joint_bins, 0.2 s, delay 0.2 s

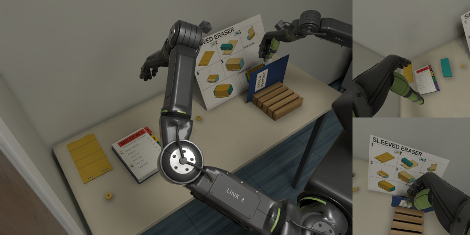R joints 111 79 -89 109 -103 74 -115, 491 -374 1041, 16 29 -94, 89 -45 1, 11, tips 15 34 125, 20 60 126, 4 60 125, -13 60 122, -27 63 109. L joints 115 20 -74 70 -105 97 -132, 571 92 1180, 0 0 -100, -100 0 0, 96, tips 15 12 123, 21 -106 124, 4 -106 125, -13 -107 122, -28 -104 102. Torso joints 336. Base. Camera 43 564 1748, 51 -48 -72, -74 -67 -7

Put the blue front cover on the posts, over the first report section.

123 144 129 119 145 107 85 28 128 128 128 128 128 128 128 128 128 128 128 128 128 128 128 128 128 128 128 128 128 128 255 128 128 128 128 128 128 128 128 128 128 128 128 128 128 128 128 128 128 128
